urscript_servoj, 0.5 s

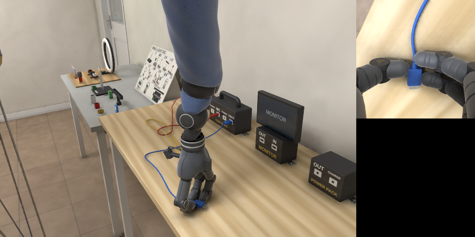R joints 61 98 -117 114 -36 -15 100, 261 -693 2, 0 1 -100, 100 -7 0, 10, tips 0 -20 158, 15 7 160, -15 18 160. Torso joints 888. Base. Camera -352 -1015 558, 79 46 -40, 48 -87 -5
servoj([1.0730, 1.7148, -2.0392, 1.9812, -0.6346, -0.2677, 1.7502])
rq_move(237)
set_thumb([0.000, -0.020, 0.158])
set_index([0.015, 0.007, 0.160])
set_middle([-0.015, 0.018, 0.160])
set_torso([0.888])
set_base([0.000, 0.000, 0.0000])

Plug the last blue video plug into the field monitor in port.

servoj([1.1262, 1.7599, -2.0306, 2.0189, -0.7045, -0.2702, 1.7534])
rq_move(255)
set_thumb([0.000, -0.015, 0.156])
set_index([0.015, 0.002, 0.158])
set_middle([-0.015, 0.014, 0.158])
set_base([0.000, 0.000, 0.0004])
